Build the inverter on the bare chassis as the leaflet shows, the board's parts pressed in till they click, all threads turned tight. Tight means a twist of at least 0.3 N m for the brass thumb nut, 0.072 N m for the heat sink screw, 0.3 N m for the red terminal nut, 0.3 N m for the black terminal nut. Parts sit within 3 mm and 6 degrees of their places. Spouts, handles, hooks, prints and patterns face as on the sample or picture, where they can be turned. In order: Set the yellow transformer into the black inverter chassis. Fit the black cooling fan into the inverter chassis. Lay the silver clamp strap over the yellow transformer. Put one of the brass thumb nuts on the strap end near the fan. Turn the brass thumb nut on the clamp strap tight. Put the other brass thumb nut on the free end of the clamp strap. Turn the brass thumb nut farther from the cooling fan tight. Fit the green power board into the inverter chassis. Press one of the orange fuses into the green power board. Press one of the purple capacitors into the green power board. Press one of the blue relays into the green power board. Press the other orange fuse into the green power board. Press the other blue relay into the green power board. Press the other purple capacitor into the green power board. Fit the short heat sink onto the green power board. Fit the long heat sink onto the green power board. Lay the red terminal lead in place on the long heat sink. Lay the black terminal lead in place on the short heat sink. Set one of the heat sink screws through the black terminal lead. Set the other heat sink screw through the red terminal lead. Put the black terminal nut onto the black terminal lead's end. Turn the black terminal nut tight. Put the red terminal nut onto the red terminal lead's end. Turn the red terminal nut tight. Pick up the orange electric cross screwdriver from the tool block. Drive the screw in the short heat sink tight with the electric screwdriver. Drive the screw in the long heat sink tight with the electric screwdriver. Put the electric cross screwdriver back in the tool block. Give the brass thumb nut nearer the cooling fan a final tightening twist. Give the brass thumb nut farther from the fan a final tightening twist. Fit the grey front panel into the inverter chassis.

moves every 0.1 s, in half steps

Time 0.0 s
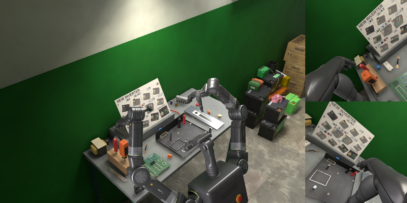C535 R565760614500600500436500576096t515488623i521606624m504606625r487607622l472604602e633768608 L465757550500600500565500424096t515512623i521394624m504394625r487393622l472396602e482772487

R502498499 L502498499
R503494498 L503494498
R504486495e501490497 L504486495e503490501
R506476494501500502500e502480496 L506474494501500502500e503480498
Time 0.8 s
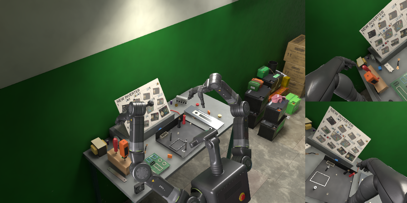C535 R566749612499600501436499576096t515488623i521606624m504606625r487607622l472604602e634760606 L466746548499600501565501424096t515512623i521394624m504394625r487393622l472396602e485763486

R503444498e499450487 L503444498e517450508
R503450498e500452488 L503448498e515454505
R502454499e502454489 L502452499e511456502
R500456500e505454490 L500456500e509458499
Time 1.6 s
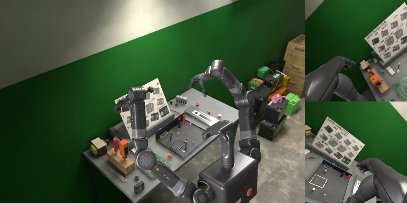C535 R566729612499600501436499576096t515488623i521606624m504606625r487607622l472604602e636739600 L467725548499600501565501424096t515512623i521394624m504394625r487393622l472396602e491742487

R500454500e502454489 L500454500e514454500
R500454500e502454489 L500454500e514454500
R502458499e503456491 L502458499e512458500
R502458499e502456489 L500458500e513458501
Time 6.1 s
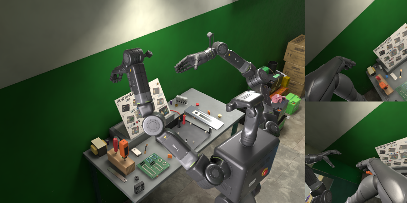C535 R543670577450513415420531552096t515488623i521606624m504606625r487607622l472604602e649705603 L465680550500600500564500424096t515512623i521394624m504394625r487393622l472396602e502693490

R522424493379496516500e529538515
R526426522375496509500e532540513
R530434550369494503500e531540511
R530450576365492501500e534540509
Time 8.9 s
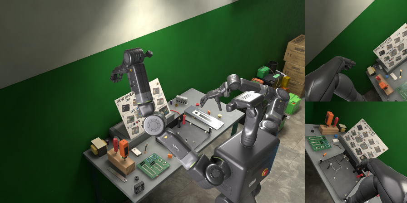C535 R589758608500600500406500534096t515488623i521606624m504606625r487607622l472604602e686736601 L465680550500600500564500424096t515512623i521394624m504394625r487393622l472396602e502693490

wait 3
R501496497
R501494494
hold
hold
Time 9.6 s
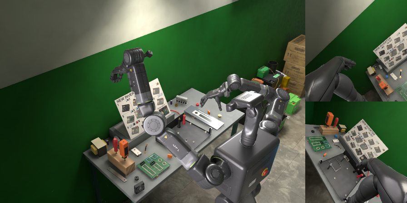C535 R589757608500600500406500534096t515488623i521606624m504606625r487607622l472604602e686736601 L465680550500600500564500424096t515512623i521394624m504394625r487393622l472396602e502693490

hold
Rm500499500
Ri498500500m500488501r500494501l500499501
Ri496500500m500457488r500467498l502482507
Ri495500500m501442464r502438474l505451500
Rm502457455r502445453l507438474
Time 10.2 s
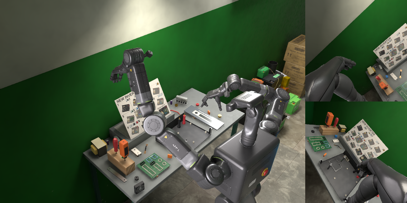C535 R589757608500600500406500534087t515488623i518605624m504575620r487584622l473593607e686736601 L465680550500600500564500424096t515512623i521394624m504394625r487393622l472396602e502693490

Ri498500500m502481466r503470452l505457454
Rr501493473l503485459
Rm500498493r500499491l500500480
Rm500499495
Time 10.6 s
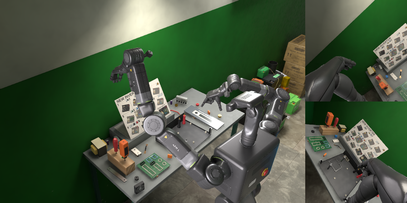C535 R589757608500600500406500534072t515488623i515605624m506544578r490539570l478539562e686736601 L465680550500600500564500424096t515512623i521394624m504394625r487393622l472396602e502693490

R488500500502498499500t500505501i500495501r500501496l500500498
R466502505504494500500t500510501i500490501
R438506511504490500500t500512501
R415510516507486500500t500506500i500493500
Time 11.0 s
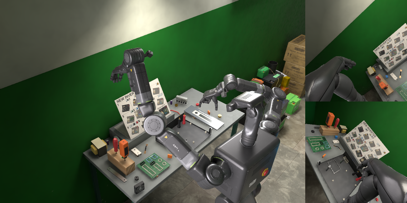C535 R582758609500600502405500530057t515497624i516596625m506543574r490540567l478539560e679736604 L466680550500600500564500424096t515512623i521394624m504394625r487393622l472396602e502693490

R403512519509482499500t500505500i500495500
R400510519509482499500t500509501i500489501m500500499r500500499l501500499
R398512518510482501500t500502500i500498500m500501500l501500500
R400512519510484501500
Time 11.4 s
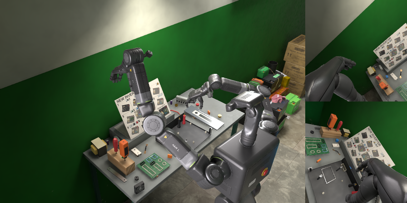C535 R563761614501600507402499519046t515504625i516588626m506543574r490540566l479539559e659737610 L465680550500600500564500424096t515512623i521394624m504394625r487393622l472396602e502693490

R401512520512484500500m500500501
R401510520510482501500
R401510520510482501500
R401510520510482501500
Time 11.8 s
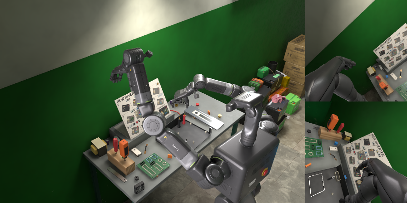C535 R539764620500599514400499504050t515502624i515591625m506543575r490540566l479539560e638738610 L465680550500600500564500424096t515512623i521394624m504394625r487393622l472396602e502693490

R399512520511482502500
R400512522511484502500
R404510521510484501500
R410508519510484501500
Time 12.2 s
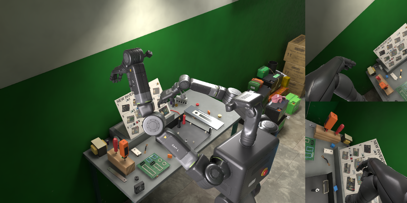C535 R517767625498598521400500491050t515502624i516591625m506543575r490540566l479539560e616738605 L465680550500600500564500424096t515512623i521394624m504394625r487393622l472396602e502693490

R424506518510486501500
R442504513508490502500
R463500509506494501500
R486498504
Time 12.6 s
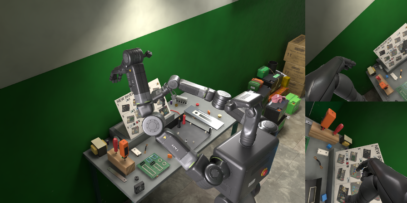C535 R504769628497597525401501484050t515502624i516591625m506543575r490540566l479539560e600736596 L465680550500600500564500424096t515512623i521394624m504394625r487393622l472396602e502693490

hold
hold
hold
hold
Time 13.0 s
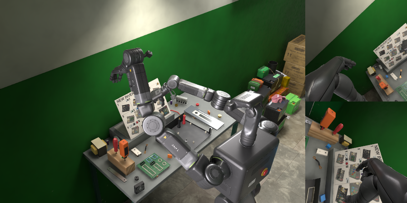C535 R503769628496597526401501483050t515502624i516591625m506543575r490540566l479539560e600736596 L465680550500600500564500424096t515512623i521394624m504394625r487393622l472396602e502693490

hold
R504498500
R506498501
hold
hold
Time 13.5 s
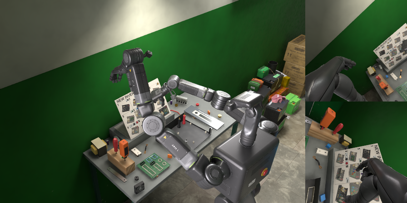C535 R503769628496597526401501483050t515502624i516591625m506543575r490540566l479539560e600736596 L465680550500600500564500424096t515512623i521394624m504394625r487393622l472396602e502693490

hold
B502500503
B509499512
B518498526
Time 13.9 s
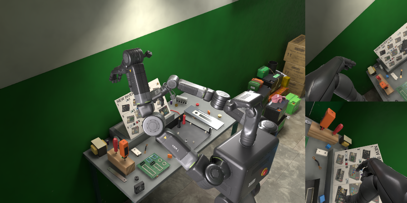C535 R501768628496596526402500482050t515502624i516591625m506543575r490540566l479539560e597737597 L464679548500600500566500424096t515512623i521394624m504394625r487393622l472396602e501693490

B528498541
B538498553
B544498562
B549498569
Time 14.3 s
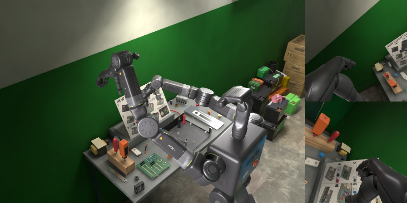C535 R472769623492597525405500467050t515502624i516591625m506543575r490540566l479539560e572737606 L447680539500600500576500435096t515512623i521394624m504394625r487393622l472396602e493693486

B551498572
B551498571
B548498568
R507494496 B543499562
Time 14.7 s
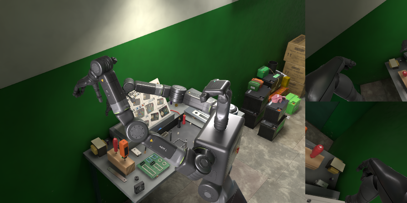C535 R436769610487597523413501450050t515502624i516591625m506543575r490540566l479539560e534736614 L427680523500600500587500451096t515512623i521394624m504394625r487393622l472396602e482693479

B537499553
B529498541
B520498529
B509499514
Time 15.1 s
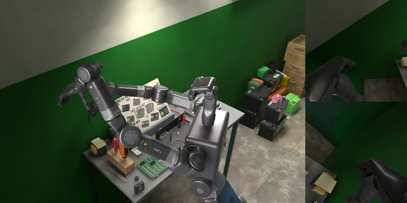C535 R409769594484597521422501437050t515502624i516591625m506543575r490540566l479539560e510736614 L414680506500600500594500465096t515512623i521394624m504394625r487393622l472396602e477693472

hold
hold
hold
hold
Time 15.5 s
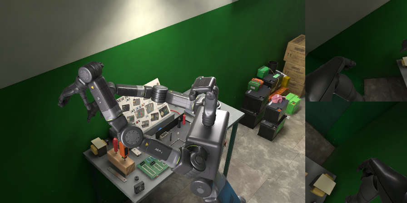C535 R410768593483596521423500436050t515502624i516591625m506543575r490540566l479539560e509736614 L416679505500600500594501466096t515512623i521394624m504394625r487393622l472396602e477693472

hold
hold
hold
hold
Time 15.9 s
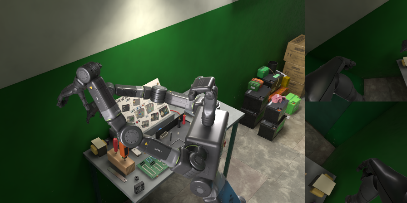C535 R409769593484597520423501436050t515502624i516591625m506543575r490540566l479539560e509736613 L414680506500600500594500466096t515512623i521394624m504394625r487393622l472396602e477693473

R507520500 L507496500
R506546501
R502574503
R500586504
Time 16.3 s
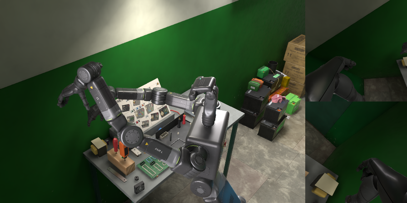C535 R409778593484597521423501436050t515502624i516591625m506543575r490540566l479539560e509742614 L415680506500600500594500466096t515512623i521394624m504394625r487393622l472396602e477693473

R502596503
R504594502
R506588501
R504578502e503536491
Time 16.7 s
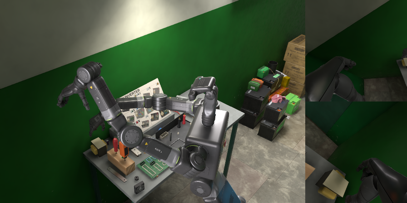C535 R409796594484597520423501437050t515502624i516591625m506543575r490540566l479539560e510753614 L415680506500600500594500466096t515512623i521394624m504394625r487393622l472396602e477693473

R503560501e500524488
R503540501
R503518501
R503504501498500501500
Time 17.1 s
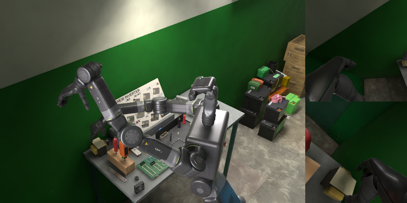C535 R409808594484597521423501437050t515502624i516591625m506543575r490540566l479539560e511757613 L415680506500600500594500466096t515512623i521394624m504394625r487393622l472396602e477693473

hold
hold
R507524500
R507548500500498500500
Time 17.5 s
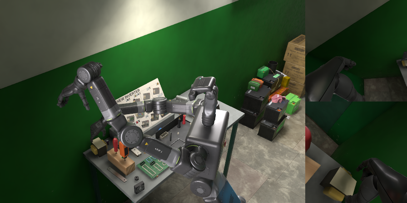C535 R409811594483597520423500437050t515502624i516591625m506543575r490540566l479539560e511758613 L415680506500600500594500466096t515512623i521394624m504394625r487393622l472396602e477693473

R506554501
R503540501
R504522500
R504504500
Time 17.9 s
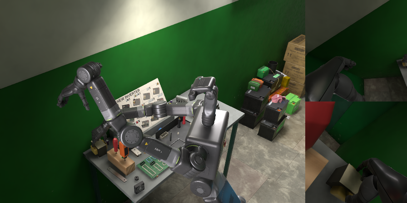C535 R410820594484597520423500436050t515502624i516591625m506543575r490540566l479539560e511763610 L415680506500600500594500466096t515512623i521394624m504394625r487393622l472396602e477693473

hold
hold
Rt500503500i500495500
Rt500506500i500493500
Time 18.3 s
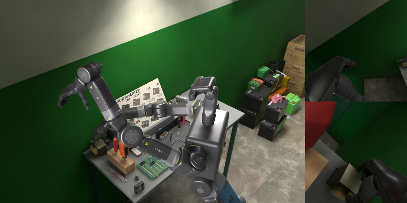C535 R410820594483597520423500436049t515503624i516590625m506543575r490540566l479539560e511763610 L415680506500600500594500466096t515512623i521394624m504394625r487393622l472396602e477693473

Ri500493500
Rt500505500i500494500
Rt500505500i500499500
L506498501
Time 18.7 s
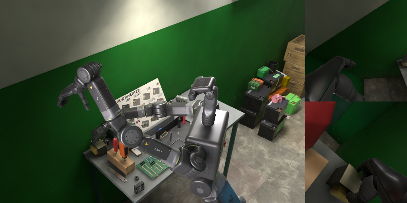C535 R409820594483597520423500436039t515510624i515585625m506543575r490540566l479539560e511763610 L415680506500600500594500466096t515512623i521394624m504394625r487393622l472396602e477693473

Rt500504500
Rt500504500
hold
Rt500499500i500497500
Rt501517498i501480499m500500498r500500499l500500499
Rt502535492i503462492m500500497r500500497l500500497
Rt504546484i505452484m500500497l501500497
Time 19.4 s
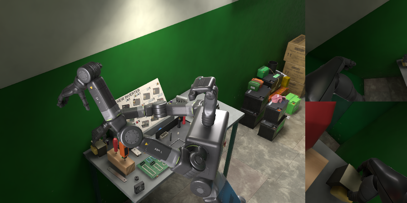C535 R410820594483597520423500436035t515514624i515583625m506544574r490540565l479539559e511763610 L415680506500600500594500466096t515512623i521394624m504394625r487393622l472396602e477693473

Rt504546484m500500497r500500497
Rt505547483i506452483m500500497r500500497l501501497
Rm500500497
Rm500500497r500500497l500500498
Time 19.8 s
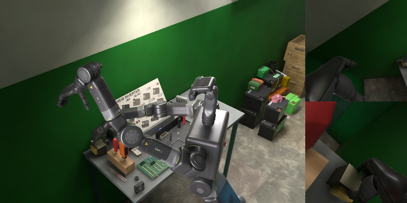C535 R410820594484597520423500436033t515516624i515584625m506544569r490540561l479540555e511763610 L415680506500600500594500466096t515512623i521394624m504394625r487393622l472396602e477693473

Rm500500497r500501497l500500498
R502494499500506500500
R502494499498510501500t505545483i507450483m500500497r500501497l500501498
R501492497499518503500
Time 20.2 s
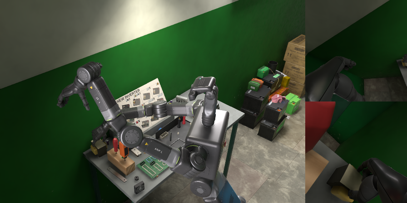C535 R410820594485597520422501437033t514516624i514584625m506544566r490541558l479540553e511763611 L415680506500600500594500466096t515512623i521394624m504394625r487393622l472396602e477693473

R502492496501524502500
R506494494500526500500m500501498r500501499l500501499
R506494494500528500500
R506492494500530500500
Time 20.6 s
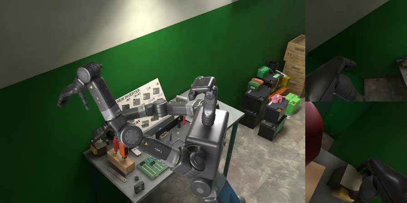C535 R410820594488597523411500453033t512516624i517584625m506544563r490542556l478541551e512763613 L415680506500600500594500466096t515512623i521394624m504394625r487393622l472396602e477693473

R506492494500532500500t509545483r499502499e495488496
R504492495500532500500e492486491
R504492495502530499500
R504492495502530499500
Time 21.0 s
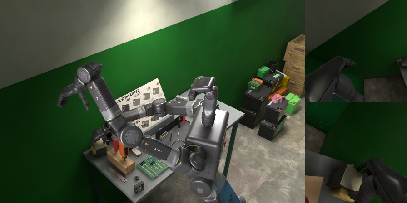C535 R411820593493597525404500474033t512516624i518584625m506545563r490543556l478541551e511761612 L415680506500600500594500466096t515512623i521394624m504394625r487393622l472396602e477693473

R506492494500532500500t510545483
R505492497500532500500
R505492497502530499500
R505494497502530499500
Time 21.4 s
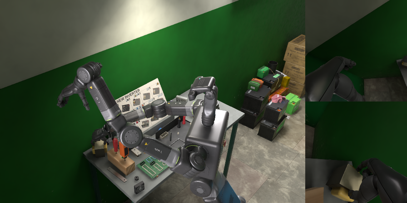C535 R411820592498597525400499493033t513516624i518584625m506545563r490543556l478541551e510761609 L415680506500600500594500466096t515512623i521394624m504394625r487393622l472396602e477693473

R507494496500532500500
R507494496500532500500t510545483
R505494497500532500500
R504492495500530500500
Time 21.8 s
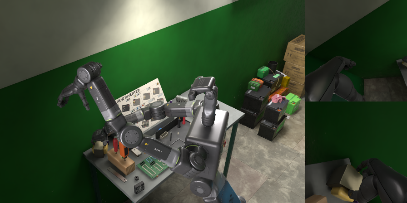C535 R412820591504597525402499518033t514516624i518584625m506545563r490543556l478541551e508760603 L415680506500600500594500466096t515512623i521394624m504394625r487393622l472396602e477693473

R504492495500528500500
R505494497500522500500
R505494497500518500500
hold
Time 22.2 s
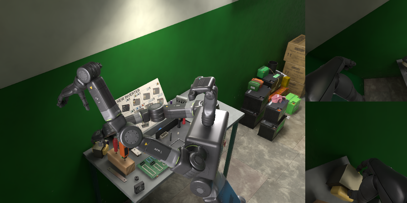C535 R412820590508597524406500533033t516516624i518584625m506545563r490543556l478541551e506760598 L415680506500600500594500466096t515512623i521394624m504394625r487393622l472396602e477693473

Rt509545482i504450483
hold
hold
R504496502500500500500
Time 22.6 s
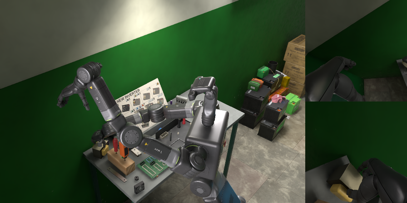C535 R412820590509597524406501534032t519517624i513585625m506545563r490543556l478541551e506760597 L415680506500600500594500466096t515512623i521394624m504394625r487393622l472396602e477693473

R503496501t504544484
hold
Rt502541484
R506496501500500500500
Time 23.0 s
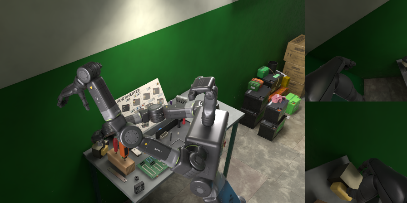C535 R412820590510597524406501534031t520519624i512587624m506545563r490543556l478541551e505760596 L414680506500600500594500466096t515512623i521394624m504394625r487393622l472396602e477693473

hold
R504496500t500540485i509446483
hold
Rt499538487i509449485
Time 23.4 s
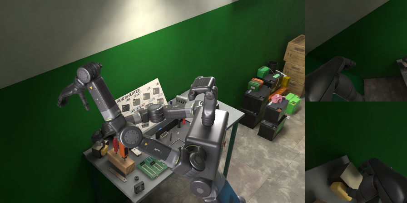C535 R412820590511597523406502534031t521520624i513587624m506545563r490543556l478541551e505760596 L415680506500600500594500466096t515512623i521394624m504394625r487393622l472396602e477693473

Rt499519496i503473498
R506494498502502503500t501500500i499500500
R506492498t501500500i500502500
Rt501500499i500502499
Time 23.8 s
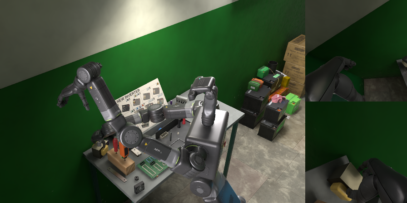C535 R412819590510597524406501535035t521517624i512589624m506545563r490543556l478541551e505760596 L415680506500600500594500466096t515512623i521394624m504394625r487393622l472396602e477693473

R506496501499500503500t500499500i500501500
R504500502t500497500i500502500
Rt498488500i501507500m500499505r500499502l500499501
Rt496484500i502510501m500500506r500498506l501498505
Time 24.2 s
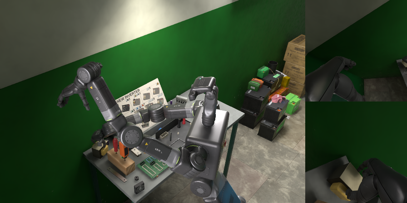C535 R412819590509597524406500535040t520513624i512593624m506544564r490543556l478541551e506760597 L415680506500600500594500466096t515512623i521394624m504394625r487393622l472396602e477693473

Ri502505501m500500506r500499504l500499504
Rt497494500i502499500m500500506r501497504l500499503
Rt498499500i501495500m500499505r501498504l500500502
Ri500496500
